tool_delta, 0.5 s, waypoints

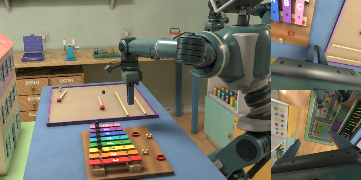R 408 277 1894, 0 100 0, -74 0 -67, 110. L -25 400 1311, 0 100 1, -20 -1 98, 13. Base. Camera 505, 0 26 96, 100 2 0

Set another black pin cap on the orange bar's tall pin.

R500500500500500500500 L578332498500501501487 B500500500
